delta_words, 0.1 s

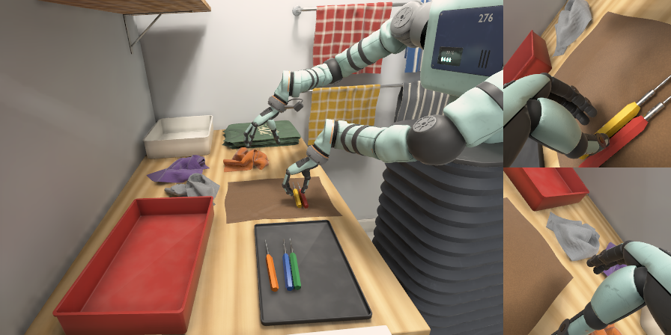R 21 332 888, 0 100 0, -98 0 -19, 81, tips 13 -10 103, 18 89 104, 3 90 105. L 115 444 764, 0 100 0, 100 0 3, 22, tips 13 -22 104, 18 -57 105, 3 -57 105. Base. Camera 1258, -2 43 90, 100 5 0

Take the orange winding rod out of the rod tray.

R right 0 tipaway 0 L left 4 up 21 near 9 close 1t500500500i500500500m500500500
